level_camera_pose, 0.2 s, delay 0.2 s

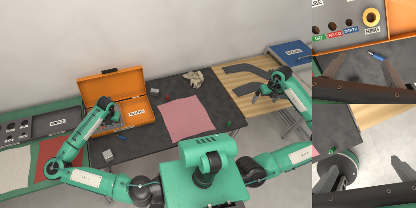R 609 908 715, 0 100 -1, 100 0 7, 110. L -263 1037 634, -1 100 0, 100 1 -8, 76. Base. Camera 1142, 0 79 61, 100 0 0
R652727429500600499600500507110 L434759408499600500600501492076 B500500500

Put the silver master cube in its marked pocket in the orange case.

L432759380499600499593501536076
